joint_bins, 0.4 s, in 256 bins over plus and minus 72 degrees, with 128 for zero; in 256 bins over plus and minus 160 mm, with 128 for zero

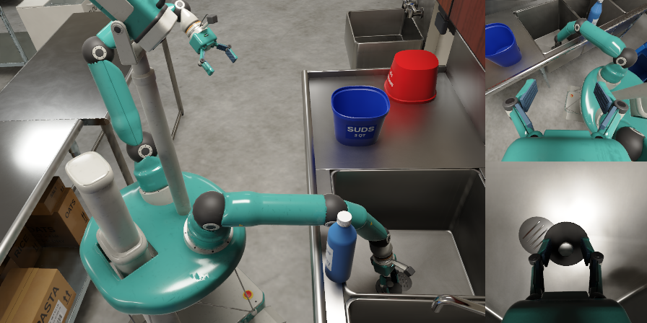R joints 40 77 59 -65 32 -82, 496 -564 570, 3 -34 -94, -100 -9 0, 52. L joints -13 -5 97 30 78 108, 362 79 1262, 7 -78 -62, -99 -14 7, 96. Torso joints 523. Camera -282 -862 1902, 42 60 -68, 76 -65 -10

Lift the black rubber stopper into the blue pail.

128 128 128 128 128 128 32 128 128 128 128 128 128 255 128
